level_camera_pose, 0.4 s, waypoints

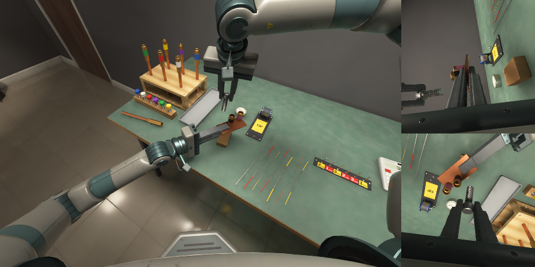R 88 344 438, 9 95 29, -94 -1 33, 23. L 92 464 394, 90 1 44, -1 100 -1, 6. Camera 579, 0 78 62, 100 0 0
R522586360509595529406499533023 L523616349590501544499600499006

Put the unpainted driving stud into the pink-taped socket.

R532585359509585551402500518000 L523616349590500544500600500000
